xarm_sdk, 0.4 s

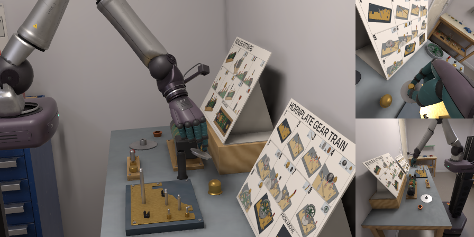R 558 -148 151, 20 4 -98, 24 -97 1, 2, tips 15 35 124, 16 59 125, 6 45 62, -10 42 56, -22 41 51. Base. Camera 416 -1392 584, 6 96 -27, 99 -8 -6
arm.set_servo_cartesian([558.4, -148.2, 150.9, 179.4, -12.1, 14.3])
arm.set_gripper_position(18)
arm.move_thumb(15.1, 34.9, 124.1)
arm.move_index(15.7, 58.9, 125.3)
arm.move_middle(6.5, 45.0, 62.3)
arm.move_ring(-10.4, 42.0, 56.1)
arm.move_little(-21.7, 41.3, 51.0)
base.move(0.0, 0.0, 0.0)

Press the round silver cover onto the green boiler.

arm.set_servo_cartesian([557.8, -13.5, 164.4, 179.7, 3.5, 32.9])
arm.set_gripper_position(0)
arm.move_thumb(19.1, 64.6, 110.6)
arm.move_index(22.0, 30.5, 111.5)
arm.move_middle(6.4, 45.0, 62.2)
arm.move_ring(-10.5, 41.9, 56.4)
arm.move_little(-21.3, 41.3, 51.0)
base.move(-0.1, 0.0, 0.0)
